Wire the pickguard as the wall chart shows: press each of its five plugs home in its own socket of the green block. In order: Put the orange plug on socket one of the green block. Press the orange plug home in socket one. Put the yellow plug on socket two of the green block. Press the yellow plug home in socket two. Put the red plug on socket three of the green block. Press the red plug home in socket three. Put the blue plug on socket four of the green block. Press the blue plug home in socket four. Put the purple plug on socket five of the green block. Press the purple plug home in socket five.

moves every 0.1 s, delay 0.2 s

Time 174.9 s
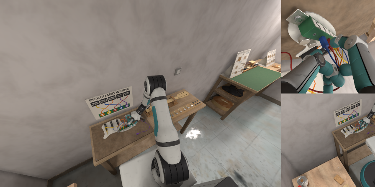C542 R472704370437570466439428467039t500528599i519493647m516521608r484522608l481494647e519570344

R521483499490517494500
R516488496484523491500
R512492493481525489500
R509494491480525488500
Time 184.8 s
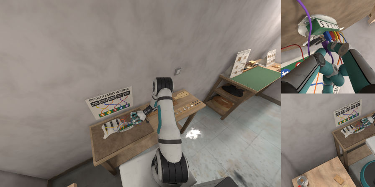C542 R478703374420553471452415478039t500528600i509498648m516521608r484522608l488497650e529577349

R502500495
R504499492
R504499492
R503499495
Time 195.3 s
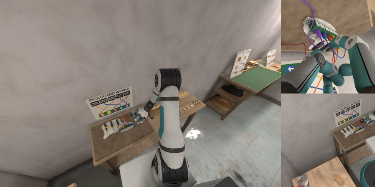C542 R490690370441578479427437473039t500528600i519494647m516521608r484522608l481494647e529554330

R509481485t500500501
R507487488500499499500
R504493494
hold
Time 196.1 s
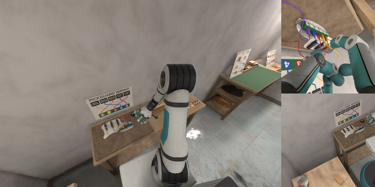C542 R496678361445581480424441472039t500528601i519494647m516521608r484522608l481494647e530543316

hold
hold
hold
hold
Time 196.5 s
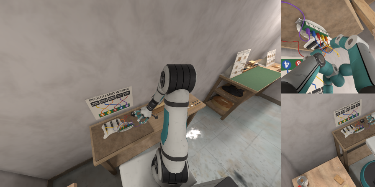C542 R496678361445581480424441472039t500528599i519494647m516521608r484522608l481494647e530543316

hold
hold
hold
hold
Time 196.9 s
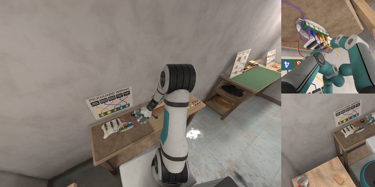C542 R496678361445581480424441472039t500528600i519494647m516521608r484522608l481494647e530543316

done
